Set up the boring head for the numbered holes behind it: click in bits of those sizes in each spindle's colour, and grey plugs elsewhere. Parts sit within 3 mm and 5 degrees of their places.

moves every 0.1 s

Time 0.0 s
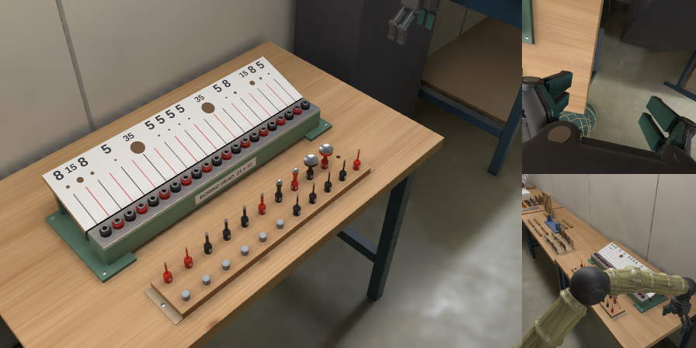C545 R604708597500600500576500564112e675606510

hold
B500500502
B500500508
B500500515
B500500523
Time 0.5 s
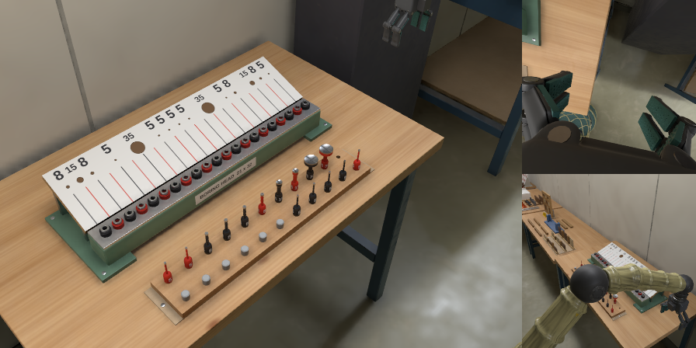C545 R598709594500600500574500567112e672606509

R498500499 B500500531
B500500538
B500500545
R499499499 B500500552
B500500558
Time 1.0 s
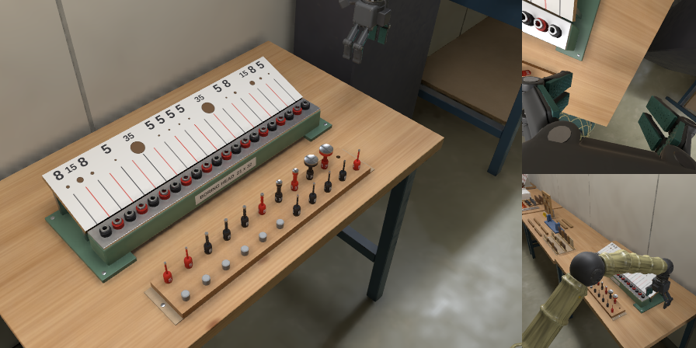C545 R566708572500600500562500578112e654606502

B500500563
R500500498 B500500568
B500500572
R499499499 B500500576
B500500579
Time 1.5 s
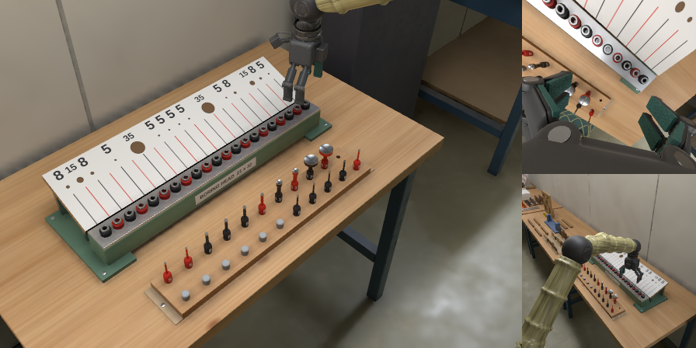C545 R522708528500600500539500592112e626606484

R500500499 B500500581
B500500583
B500500584
R500499499 B500500584
B500500584
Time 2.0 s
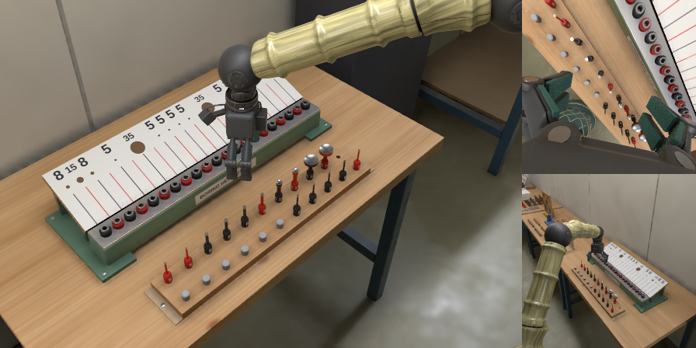C545 R488709463501600500509500600112e601606455

B500500582
B500500580
B500500577
B500500574
B500500570
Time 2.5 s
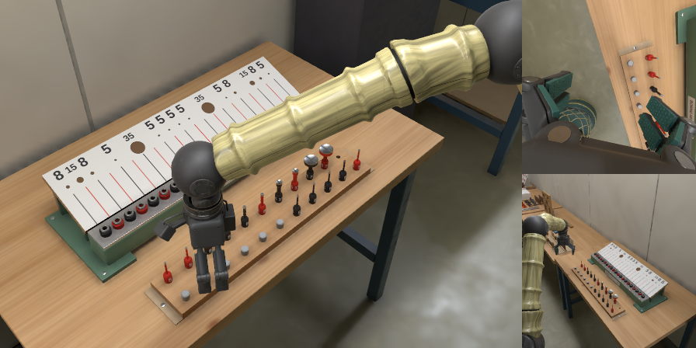C545 R476709397500600501480500598112e587606420

B500500565
R500500501 B500500559
R500500501 B500500553
B500500547
R501499501 B500500541
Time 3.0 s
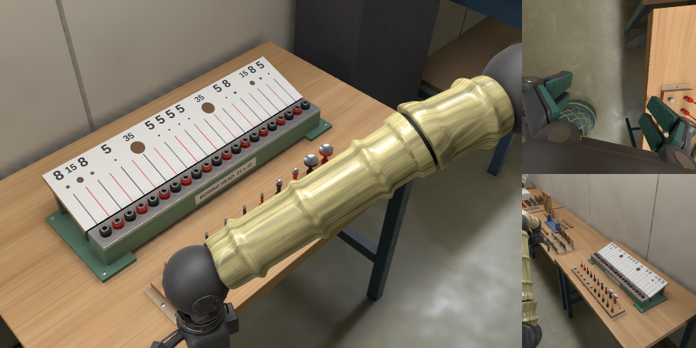C545 R480709349500600501460500592112e583606394

B500500533
R500499502 B500500526
B500500518
B500500510
R500500501 B501500503
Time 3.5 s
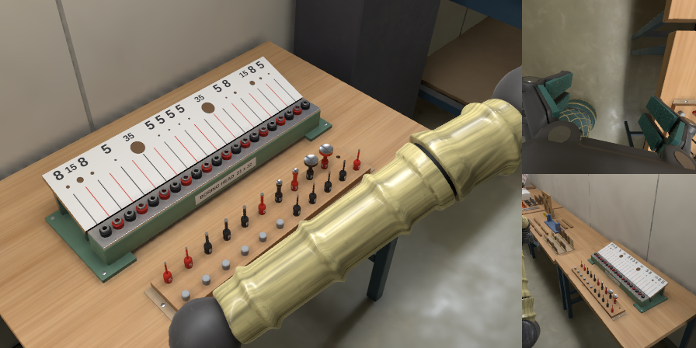C545 R483708333500600501454500589112e583606383

B507500500
B516500500
B525500500
B533500499
B541500499
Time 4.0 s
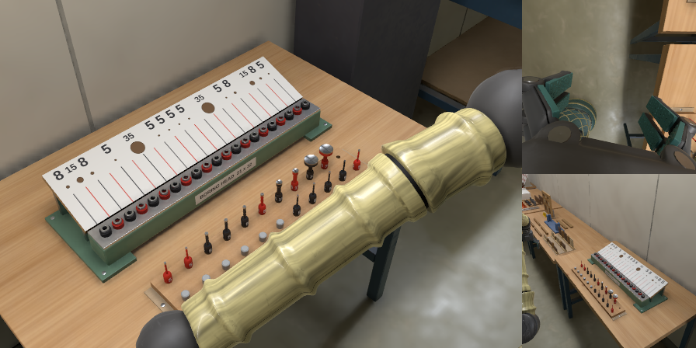C545 R472708328500600500454500589112e574606378

B548500499
B554500499
B559500499
B562500499
B564500499
